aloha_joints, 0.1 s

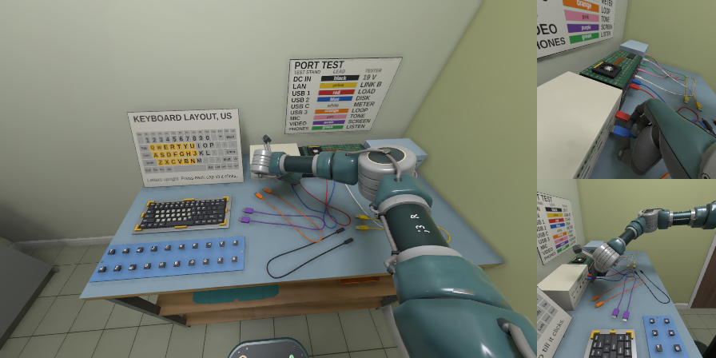R joints 85 20 -107 77 -129 96 -20, 662 -131 43, 42 -3 -91, 1 -100 4, 4, tips 17 33 107, 18 59 109, 6 45 63, -10 43 55, -22 42 51. Torso joints 668. Base. Head -4 45. Camera 136 -8 572, 70 -5 -71, -7 -100 0
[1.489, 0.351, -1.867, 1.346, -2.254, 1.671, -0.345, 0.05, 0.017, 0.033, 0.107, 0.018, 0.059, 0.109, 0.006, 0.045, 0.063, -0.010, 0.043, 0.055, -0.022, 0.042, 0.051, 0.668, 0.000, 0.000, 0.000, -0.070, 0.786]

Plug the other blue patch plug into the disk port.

[1.489, 0.343, -1.867, 1.325, -2.253, 1.664, -0.359, 0.00, 0.018, 0.043, 0.102, 0.020, 0.047, 0.102, 0.006, 0.045, 0.063, -0.010, 0.043, 0.055, -0.021, 0.042, 0.051, 0.668, 0.000, 0.000, 0.000, -0.070, 0.786]
